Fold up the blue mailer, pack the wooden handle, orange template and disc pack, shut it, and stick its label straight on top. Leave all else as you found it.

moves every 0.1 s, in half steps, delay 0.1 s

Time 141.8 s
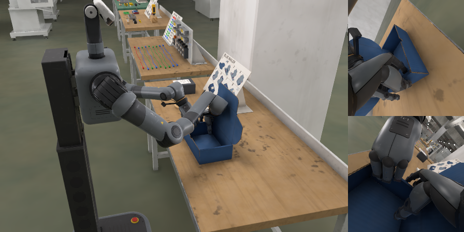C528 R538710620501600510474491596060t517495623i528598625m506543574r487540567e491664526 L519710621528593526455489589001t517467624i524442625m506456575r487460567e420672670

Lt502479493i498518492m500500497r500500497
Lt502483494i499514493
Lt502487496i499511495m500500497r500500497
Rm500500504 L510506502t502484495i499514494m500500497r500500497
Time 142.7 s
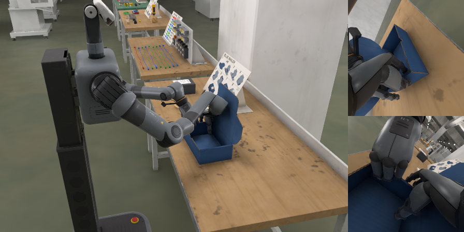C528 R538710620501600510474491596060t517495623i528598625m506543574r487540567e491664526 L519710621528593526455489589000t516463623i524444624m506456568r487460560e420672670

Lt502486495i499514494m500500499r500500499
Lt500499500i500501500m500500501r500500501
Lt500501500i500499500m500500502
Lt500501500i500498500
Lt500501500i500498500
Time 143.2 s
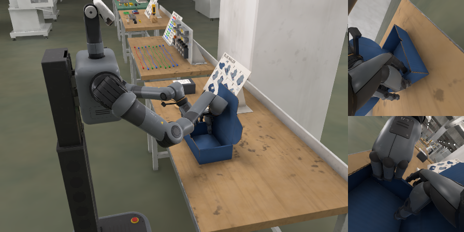C528 R538710620501600510474491596060t517495623i528598625m506543574r487540567e491664526 L519710621528593526455489589000t516465624i524442624m506456567r487459559e420672670

Lt500502500i500498500
Rm500501505 Lt500508500i500493500m500500503r500500503
Lm500500505r500500505
Li500496501m500500506r500500505
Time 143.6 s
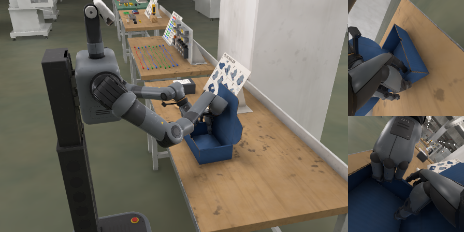C528 R538710620501600510474491596060t517495623i528598625m506543574r487540567e491664526 L520710621528593526455489589006t516469624i525438624m506456569r487460561e420672670

Li500499501r500500504
Rm500500504 Lm500500503
Lt501500500
R504538492 Lm500500502r500500501
R502520494 Li500499500
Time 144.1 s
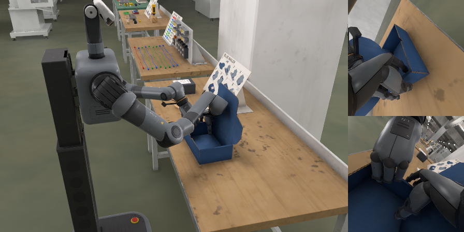C528 R538710620501600510474491596060t517495623i528598625m506544575r487540567e491664526 L520710621528593526455489589011t517473623i525435625m506457574r487460566e420672670

R502512496 Lm500499502
R502510496
Rm500500501
R502512498
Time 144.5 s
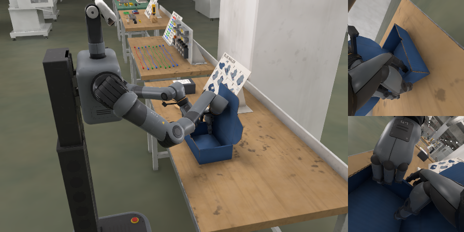C528 R538710619499600507474493596060t517495623i528598625m506544578r487540567e491664526 L520710621528593526455489589011t517473623i525434625m506456574r487460567e420672670

Rm500499500 Lm500500502
Rm500499500
Rm500499499
R502506498 Lm500500502
R500496498
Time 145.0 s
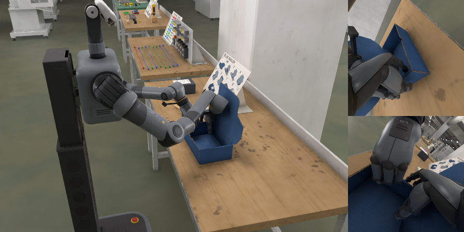C528 R538710619499600506474494596060t517495623i528598625m506543577r487540567e492664526 L520710621528593526455489589011t517473623i525434625m506456575r487460567e420672670

R500490500m500500499
hold
Rm500501499
R498500500 L500506502
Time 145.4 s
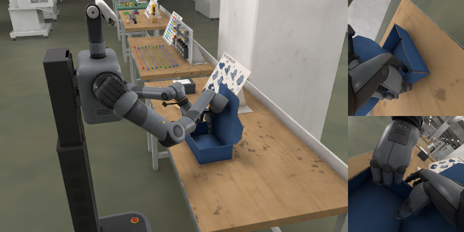C528 R538708619499600505475495597060t517495623i528598625m506543576r487540567e492663526 L521710621528593526455489589011t517473623i525434625m506456575r487460567e420672670

hold
hold
hold
R508456498 Lt500505500i501495500
R512414490 Lt500510500i501490500
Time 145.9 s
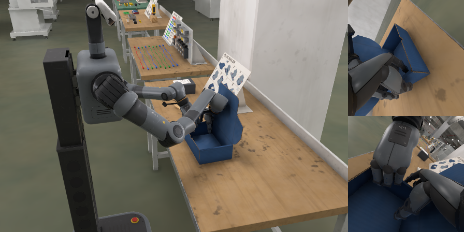C528 R538708619499600505475495597060t517495623i528598625m506544575r487540567e492664526 L521710621528593526455489589011t517473623i525434625m506456575r487460567e420672670

R513412472
R507436450
R500462424
R490484410500502500500t500503500i500498500
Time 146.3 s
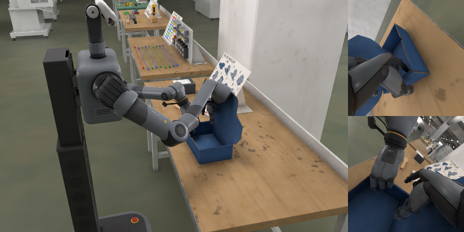C528 R540692613499600505475495597060t517495623i528598625m506544575r487540567e495661521 L521710621528593526455489589025t517482623i526425625m506456575r487460567e420672670

R468504411498514500500t500509500i499492500
R448518423496526502500t500512500i499489500
R437534437494532502500t500504500i500493500
R439548451496532502500t500510500i499491500m500500499r500500499 L500504504500498500500t500502500i500498500
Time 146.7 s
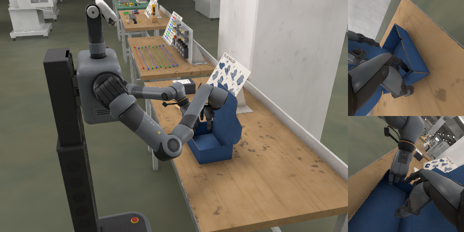C528 R534691594500600505485495599049t517502624i528591625m506544575r487540567e486667503 L521710621528593526455489589026t517483623i526424625m506456575r487460567e420672670

R463570471498520502500t500502500i500499500m500500499r500500499 L502500504494486500500
R490586488498506500500t500505500i500496500 L504492504488472500500
R506596498t501516499i499485499m500500498r500500498 L506488502484468500500
R512594502500500500500t500504500i500496500m500500501r500500501 L506488502484468500500m500500499
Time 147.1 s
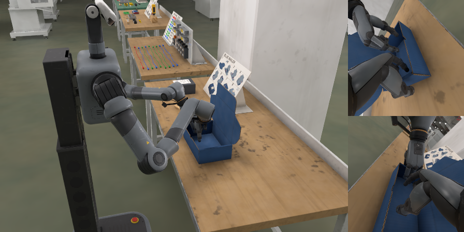C528 R526705587500600502500498600040t517508624i527585625m506544574r487540566e474673494 L521710621525594524446493584029t517485623i526422625m506456576r487460567e419674668

R508580502t499496500i500504500r500500501 L504484502484468500500
R504560500t499490500 L504476504484468500500t500503500i500498500
R500532500 L506462506484472508500t500505500i501495500m500500499e506512478
R500526496t499496500 L510448512482478516500t500502500i500498500e526504487
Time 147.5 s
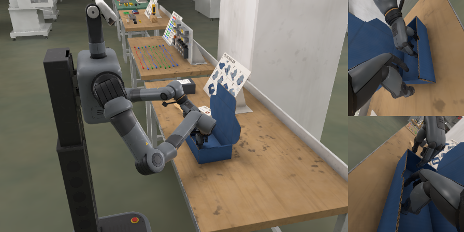C528 R527720588500600503500497600037t517510624i527584625m506544575r487540567e472675496 L522706622520596518427502569030t517485623i526422625m506456576r487460567e415677663

L516446520478482518500t500506500i501494500
Rt500496501 L515452528478482516500t500511500i501490500
L511464538478478510500t500512500i501489500
Rt499495501 L509478544478474504500i501492500
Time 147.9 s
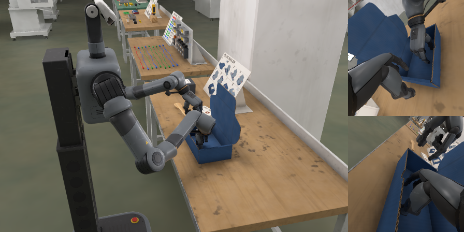C528 R527720588501600501500499600039t518509623i527585625m506544575r487540567e472675497 L523695626507600504417504556040t517492624i527415625m506456575r487460567e420677662

Rt499495500 L507488548478472504500
L507490548478472504500
Rt499495500 L509492548478472502500
Rt499494500 L509492548478472502500
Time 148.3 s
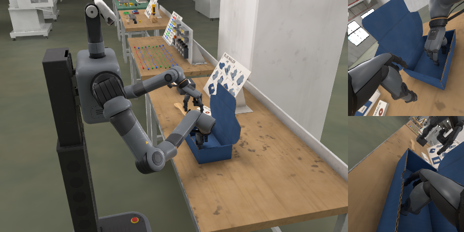C528 R527720588501600501500499600039t517509624i527585625m506544575r487540567e472675497 L523690635506599488408510537053t517501623i528407625m506456575r487460567e418678661

L507492550478472504500
L507490550478472504500
L507490550478472502500
Rt499494500 L509492548478472502500
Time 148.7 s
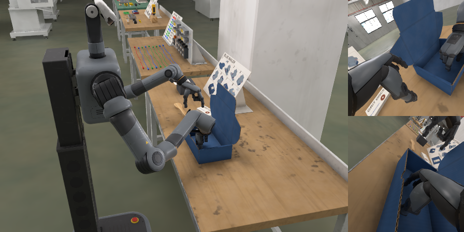C528 R527720588501600501500499600039t517509624i527585625m506544575r487540567e472675497 L524688646508596473402513514053t517501623i528407625m506456575r487460567e415680659

Rt499493500 L521494544480476502500
L537496537484480502500
Rt499493500 L554498515492488502500
Rt499493500 L562498487
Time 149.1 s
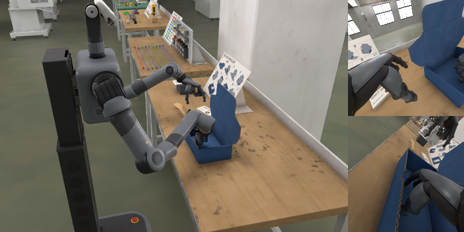C528 R527720588501600501500499600040t517508624i527585625m506544575r487540567e472675497 L528686655514591460401513494053t517501623i528407625m506456575r487460567e417680658

L553500451
Rt498493500 L538500427e531510469
L521500446
Rt498492500 L510500478
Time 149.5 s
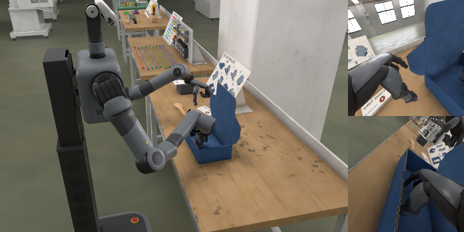C528 R527720589501600501501499600040t517508624i527585625m506544575r487540567e472675497 L538686647514590460401512493053t517501623i528407625m506456575r487460567e426680655

hold
L504502500498500500500
hold
Rt499492499
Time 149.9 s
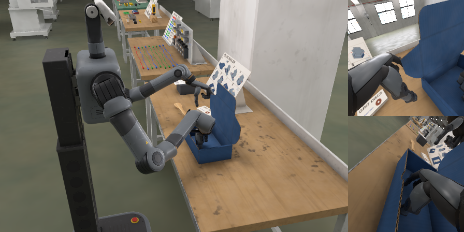C528 R527720589501600501501499600040t517508624i527585625m506544575r487540567e472675497 L539686645514590459401512492053t517501623i528407625m506456575r487460567e427681653

hold
hold
L502502498
R500524490 L500502496
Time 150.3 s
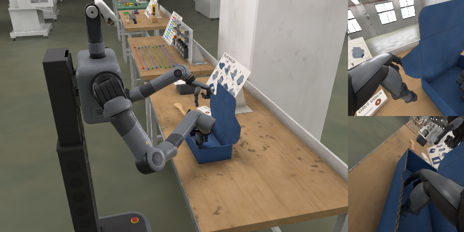C528 R527720589501600501501499600040t517508623i527585625m506544575r487540567e472675497 L539686644514590459401512492053t517501623i528407625m506456575r487460567e427681653

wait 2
Rt499493500
hold
L498502498
L484504498502502500500
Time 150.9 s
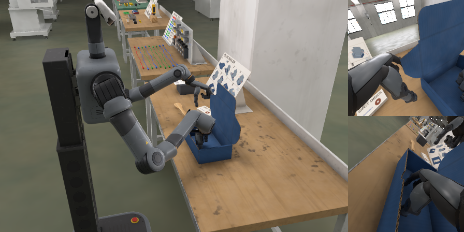C528 R527720589501600501501499600040t517508623i527585625m506544575r487540567e472675497 L539686644514590459401512492053t517501623i528407625m506456575r487460567e426681653

Rt499494500 L468506493502506496500
L456508485500508488500
L451510475500506482500
L455514463499504474500
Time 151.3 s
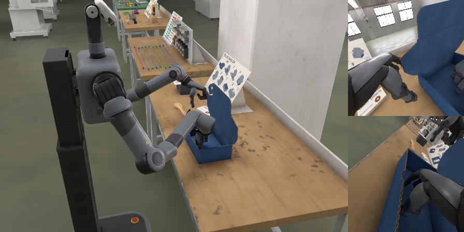C528 R527720589501600501501499600040t517508623i527585625m506544575r487540567e472675497 L532686643517590459401517496053t517501623i528407625m506456575r487460567e419682652

Rt500497500 L465516453499504470500i500502500
Rt501500500i500499500 L479516446503502468500
Rt501506501i500495500m500500498r500500499 L495512440505502468500
Rt501509501i500493500m500500497r500500497 L511510438505504468500i500502500
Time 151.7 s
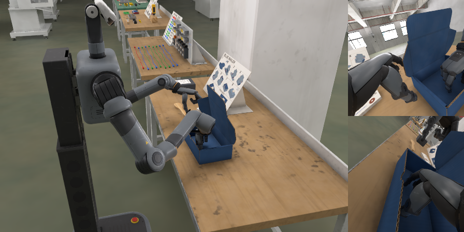C528 R527720588501600501500499600042t516505623i527584625m506544575r487540567e472675497 L524689634535585460407537498053t517501623i528406625m506456575r487460567e402686643

Rt501508501 L527508443505506470500i500502500
Rt501506500i500498499m500500497r500500497 L543508451505506472500e510500506
Rt500504500i500501500m500500497r500500497 L555508459505506476500e527500525
Rt500502500i500503500m500500497 L563510473504508482500i500498500e543500527
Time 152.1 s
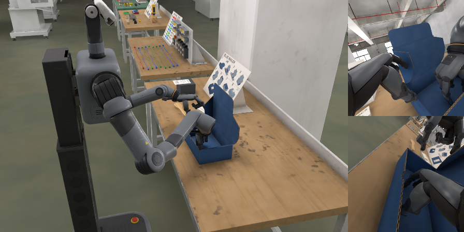C528 R527720588501600501500499600037t517509623i526579625m506544572r487540564e472675497 L529690622552576462418557502051t517500623i528410625m506456575r487460567e398686638

Rr500501499 L564510483506508486500e553498527
R500524498t500501500i500504500m500499500 L558510491506508488500i500497499e549494531
Rm500500502r500500502 L550512499504506492500i500497499
Rt500500501 L538510503502504494500i500496499
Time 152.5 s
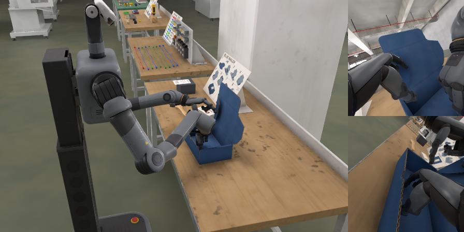C528 R527720588501600501501499600037t517509623i527580625m506544569r487541562e472675497 L542691618559571462426567509051t517500623i528409625m506456575r487460567e409685644

Rm500500502r500499502 L528510503i500496500
Ri500503500 L518508502
Rm500500502r500500501 L512504500i500496500
R500524494r500500501 L510504498
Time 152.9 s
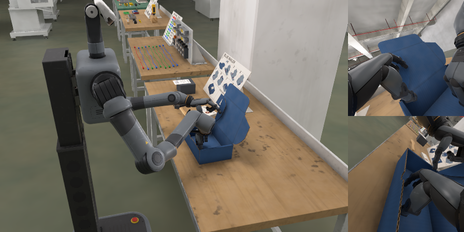C528 R527720588501600500500500600040t516507623i527583625m506543572r487540564e472675497 L547693619561569461428569511052t517500623i528408625m506456575r487460567e413684648

Rt501500500i500501500m500500503r500500503 L508504498
Ri500501500m500500502 Li500495500
hold
L494502500
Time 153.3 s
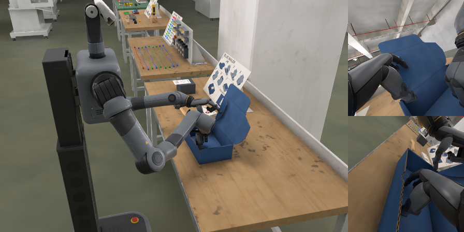C528 R527720588501600500500500600040t516507623i527584625m506543574r487540566e472675497 L547693619561569461428569511052t517500623i528408625m506456575r487460567e414684648

Ri500501500 L456496501496494510500
L422488510494486518500
Rt501501501i500501500 L415486528493484526500
L429488544493488532500t500496500i500502500
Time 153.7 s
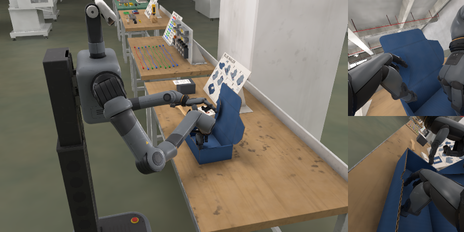C528 R528720588501600500500500600041t517507623i527585625m506544575r487540567e472675497 L538691619558572462424565506054t517500623i528404625m506456575r487460567e405686642

L447492557493494536500t500494500i499509500
R500518496 L459496557499502532500i499510500e487490540
R498496498 L459498539510514518500t500495500i500504500
R496468498 L456500517518526506500t500499500i500501500
